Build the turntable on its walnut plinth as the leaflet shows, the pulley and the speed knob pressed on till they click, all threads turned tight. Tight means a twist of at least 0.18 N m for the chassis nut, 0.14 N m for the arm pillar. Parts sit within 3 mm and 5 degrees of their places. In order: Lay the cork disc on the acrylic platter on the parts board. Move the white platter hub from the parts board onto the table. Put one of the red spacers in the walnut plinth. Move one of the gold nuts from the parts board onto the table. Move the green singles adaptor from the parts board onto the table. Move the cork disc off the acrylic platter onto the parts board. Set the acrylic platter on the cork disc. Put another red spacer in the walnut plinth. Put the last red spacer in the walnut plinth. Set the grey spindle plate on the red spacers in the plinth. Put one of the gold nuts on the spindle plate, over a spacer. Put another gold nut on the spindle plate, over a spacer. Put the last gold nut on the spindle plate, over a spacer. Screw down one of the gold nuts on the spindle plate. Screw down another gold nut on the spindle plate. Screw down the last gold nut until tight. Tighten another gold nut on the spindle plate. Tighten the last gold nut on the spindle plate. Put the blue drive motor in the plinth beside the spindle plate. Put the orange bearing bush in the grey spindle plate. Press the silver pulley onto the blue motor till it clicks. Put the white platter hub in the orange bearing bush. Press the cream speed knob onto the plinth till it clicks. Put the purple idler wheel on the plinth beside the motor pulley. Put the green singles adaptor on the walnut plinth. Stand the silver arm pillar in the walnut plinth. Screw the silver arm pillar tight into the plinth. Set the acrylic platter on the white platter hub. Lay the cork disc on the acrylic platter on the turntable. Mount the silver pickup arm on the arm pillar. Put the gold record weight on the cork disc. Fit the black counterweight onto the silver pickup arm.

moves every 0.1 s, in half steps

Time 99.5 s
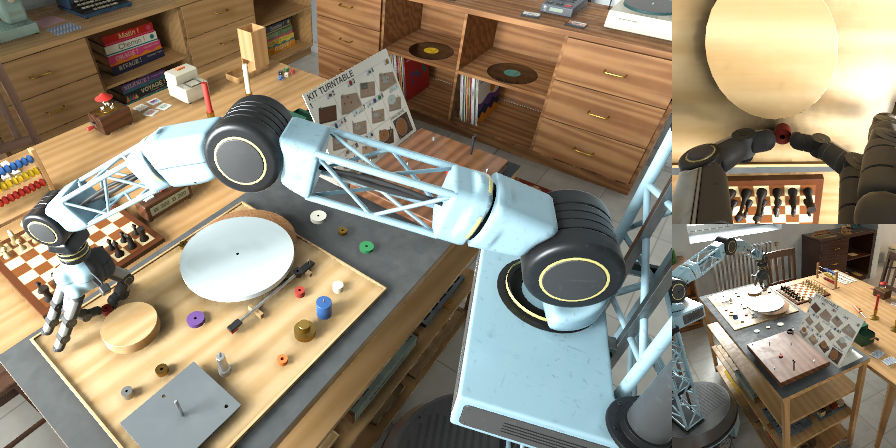C542 R364716419500600500430500428016t500478658i530616664m500517660r470615665e466596402

Rt500507497i500494504m500490495r500494504
Ri500494504r500495503
Ri500494504r500496503
Ri500493505r500493505
hold
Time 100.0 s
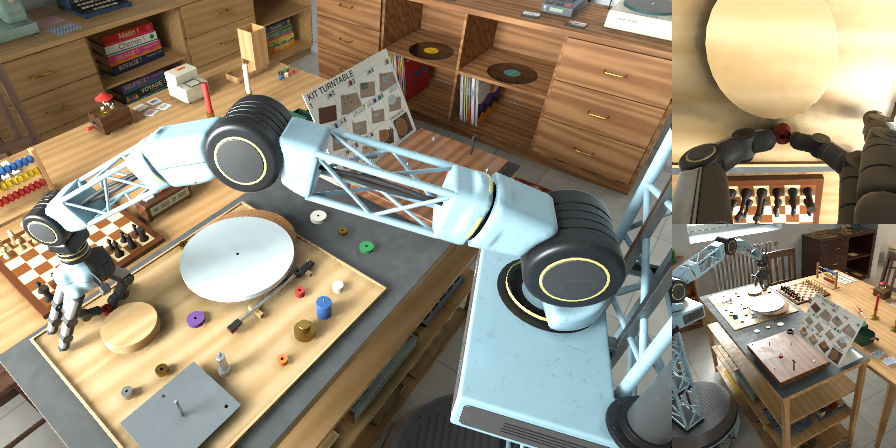C542 R364716419500600500430500428016t500478658i530607671m500517660r470607671e466595402

Ri500496502r500499500
R501496502i500502499
R500494500
R500490500
R509470505
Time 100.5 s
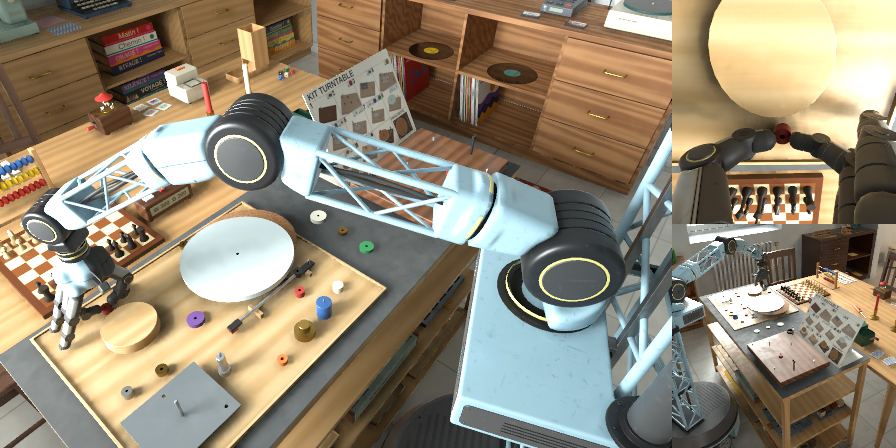C542 R364715419500600500430500428016t500478659i530606672m500517660r470602674e466595402

R524434514
R550420534
R584442556
R607470571
R613482576
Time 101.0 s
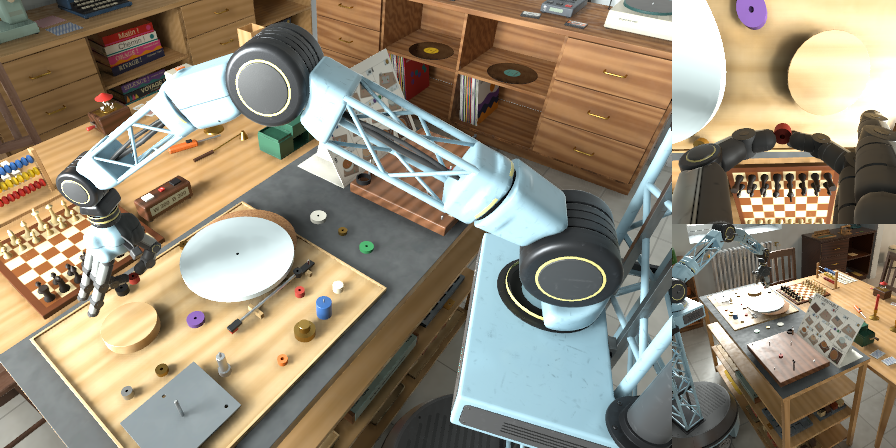C542 R380701430500600500430500428016t500478659i530606671m500517660r470602674e477571408

R614486573
R614488573
R613488576
R613488576
R613488576
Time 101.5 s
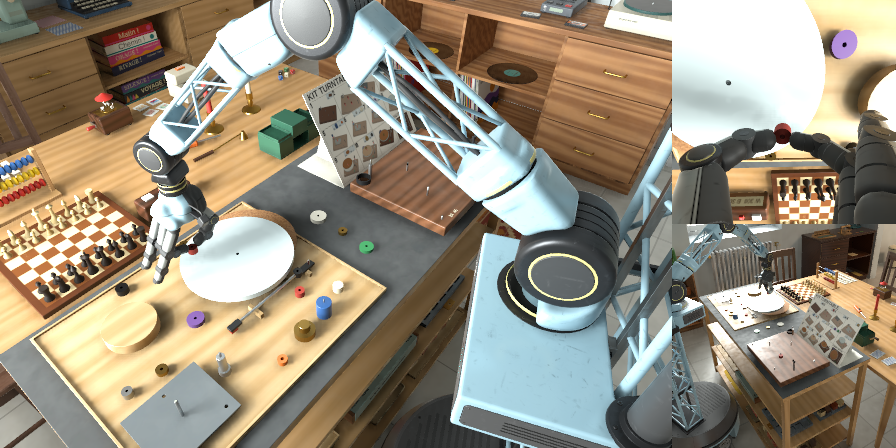C542 R411697450499600500430500428016t500478659i530606671m500517660r470602674e494553420

R613488576
R613488576
R614490573e560462531
R614488573e559466530
R614488573
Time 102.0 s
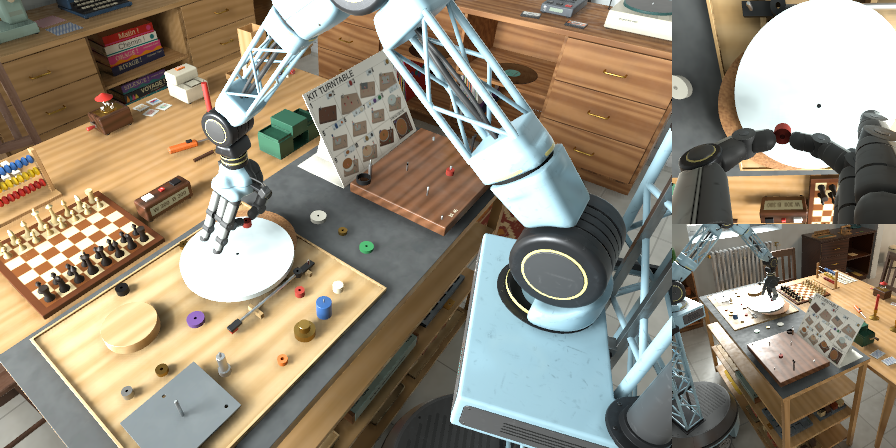C542 R444694472500600500430500428016t500478659i530606671m500517660r470602674e510542430

R613488576
R613490576
R612490575
R612488575
R615488575
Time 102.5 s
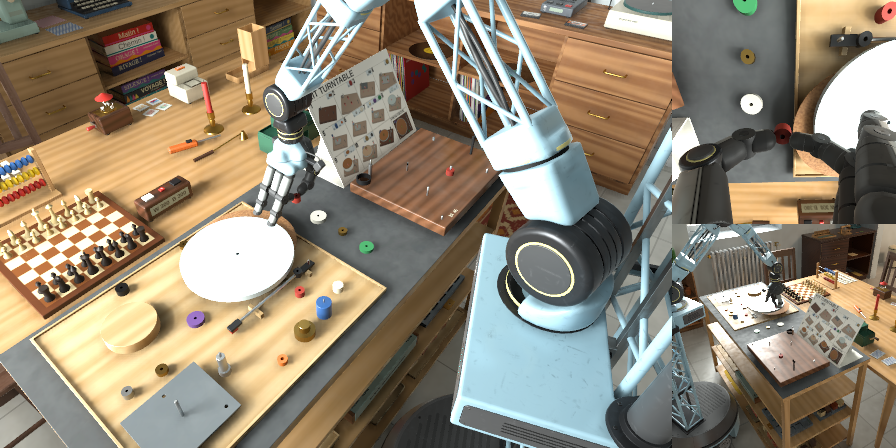C542 R471692490500600500430500428016t500478659i530606671m500517660r470602674e528535439

R615488575
R613488576
R612490575
R614490573
R614488573
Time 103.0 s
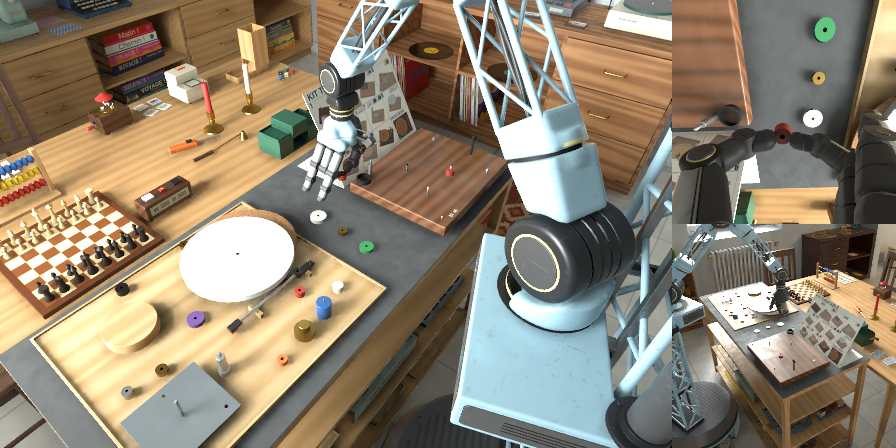C542 R501689509500600500430500428016t500478659i530606671m500517660r470602674e546532448

R615488575
R615488575502500499500
R615490575
R612488575e554508526
R611494573e551514529
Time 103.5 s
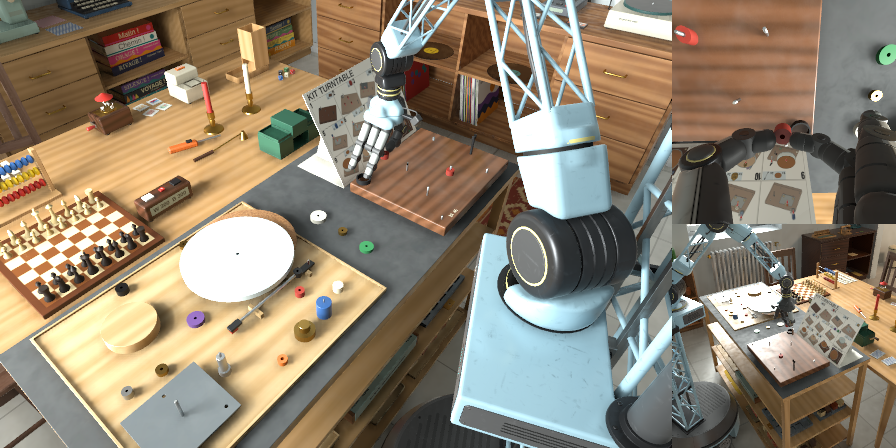C542 R535685531500600500430500428016t500478659i530606671m500517660r470602674e563533456

R608504573e552520533
R587522556e540526535
R549538530
R517548512
R507550505
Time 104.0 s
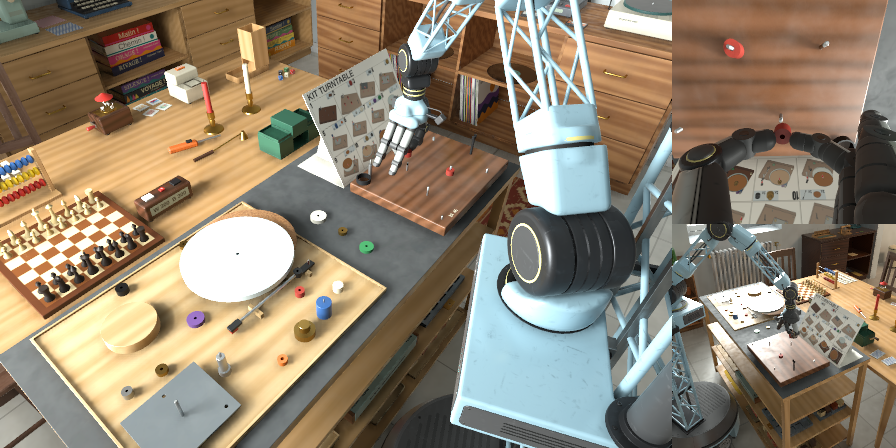C542 R550694542500600500430500428016t500478659i530606671m500517660r470602674e572540464

R508540504
R504520502
hold
hold
hold
R500502500
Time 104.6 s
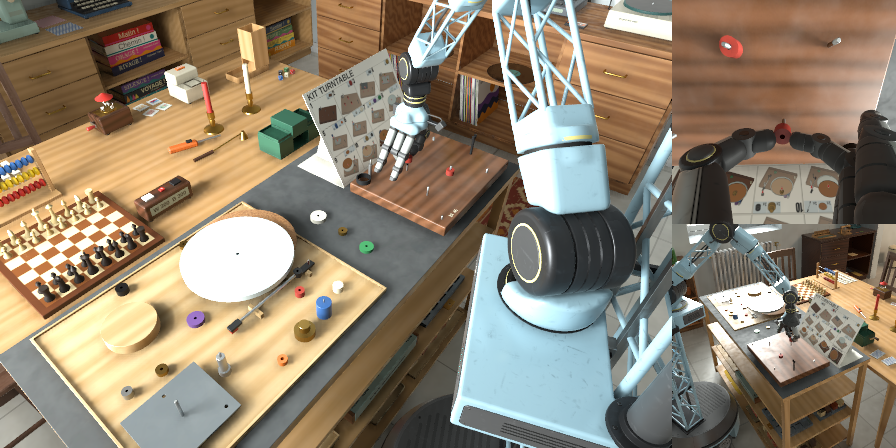C542 R551698542500600500430500428016t500478659i530606671m500517660r470602674e572543467

R499506498
R499512498
R500514500
R500510500
hold
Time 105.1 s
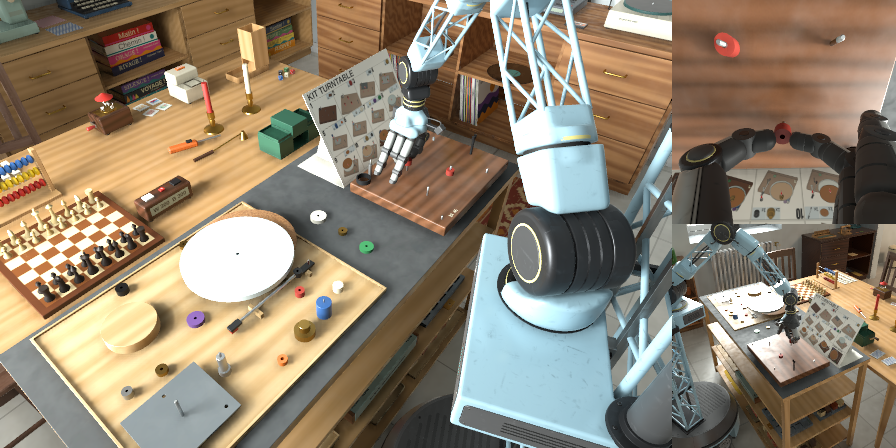C542 R551700542500600500430500428016t500478659i530606671m500517660r470602674e571544468

hold
hold
R500524500
R500544500
R500536500
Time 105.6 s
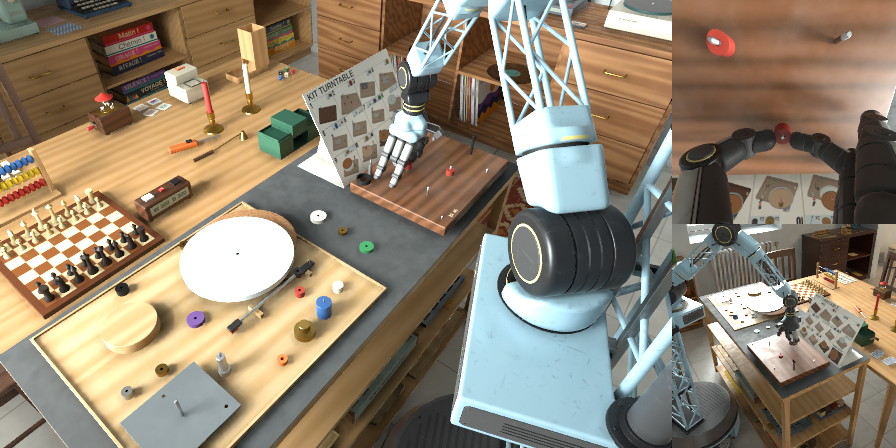C542 R551703542500600500430500428016t500478659i530606671m500517660r470602674e571547471

hold
R502500499
hold
Rt500505498i500501499m500492497r500503498
Rt500502499m500497499r500502499
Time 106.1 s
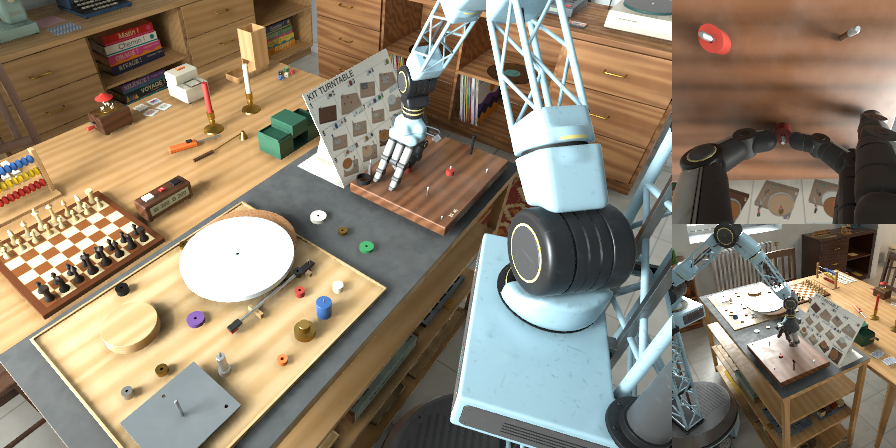C542 R551706542500600500430500428014t500479658i530606671m500516660r470602674e571548471

Rt500499500i500501500m500500499r500501500
Rm500501500
Rt500498500r500498501
Rt500498500m500502500r500502499
Rt500496500i500503498m500505500r500504498
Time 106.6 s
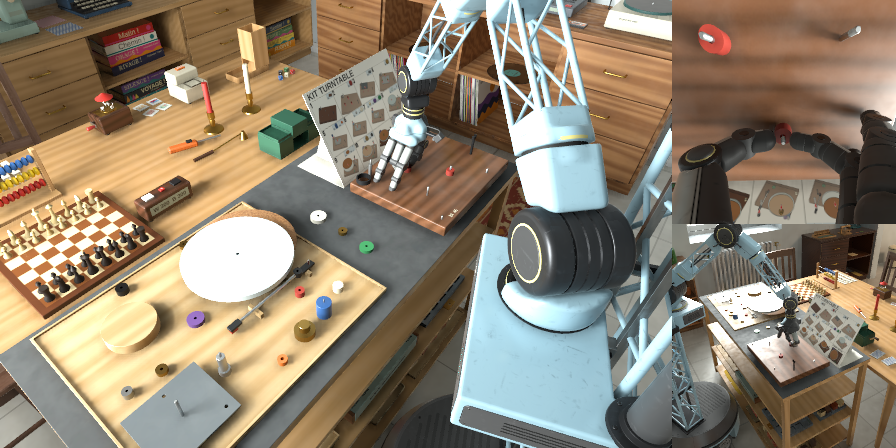C542 R551706542500600500430500428016t500477658i530606671m500517660r470603673e571548471

Rt500494500i500508494m500508500r500507496
Ri500513491m500507500r500509494
Ri500513490m500505500r500514489
Ri500510492r500512491
Ri500506495r500509493
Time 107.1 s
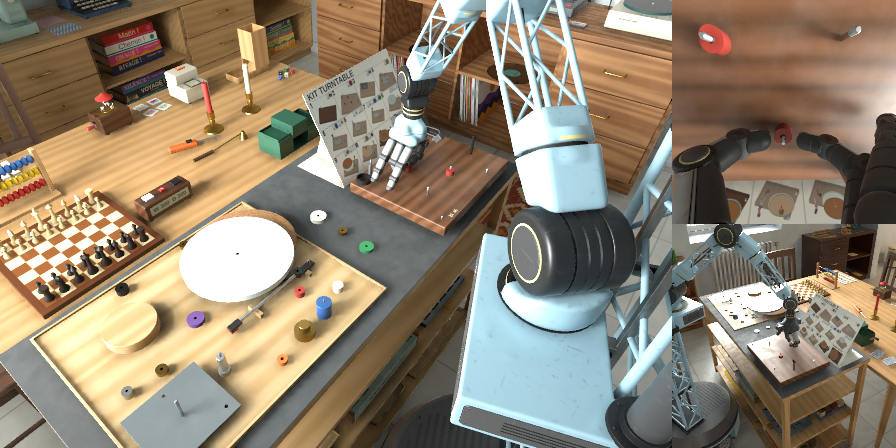C542 R551707542500600500430500428030t500472658i530621661m500526660r470618663e571548471

R498492497500502500500i500504497r500506494
R489456483500512500500
R477424465500526500500r500504497
R458434437500546500500i500501499
R442472416500562500500i500502498
